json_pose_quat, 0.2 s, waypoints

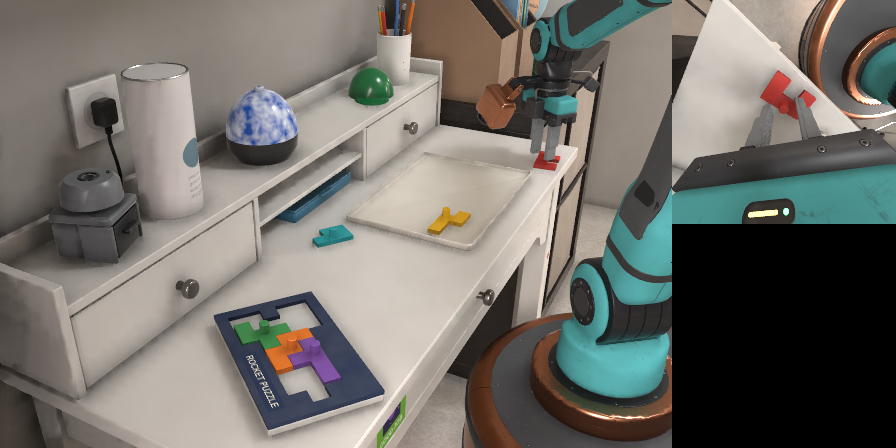R 272 -280 28, 0 0 -100, -79 62 0, 32. Camera 18 1093 558, 42 -78 -46, -89 -46 -1
{"arm": {"position": [0.272, -0.280, 0.028], "rotation": [0.002, -0.438, 0.899, -0.002], "gripper": 0.032}}

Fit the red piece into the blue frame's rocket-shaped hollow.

{"arm": {"position": [0.271, -0.280, 0.026]}}
